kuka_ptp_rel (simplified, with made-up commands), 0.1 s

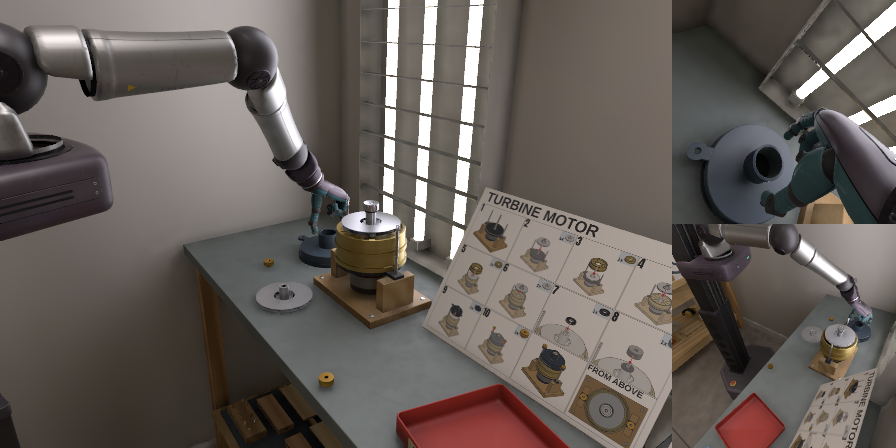R joints 15 90 41 57 70 -33 -95, 750 37 87, 1 0 -100, 97 -25 1, 49, tips 15 3 123, 16 90 125, 6 44 68, -10 41 60, -22 40 54. Torso joints 903. Base. Camera -192 -754 572, 72 59 -37, 63 -78 -1

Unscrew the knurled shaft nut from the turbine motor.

PTP_REL {A1 1.82, A2 -3.05, A3 0.04, A4 3.77, A5 0.06, A6 -1.42, A7 2.24}
GRIP(48.8)
SET_ring({ring_x 0.0, ring_y 0.2, ring_z 1.7})
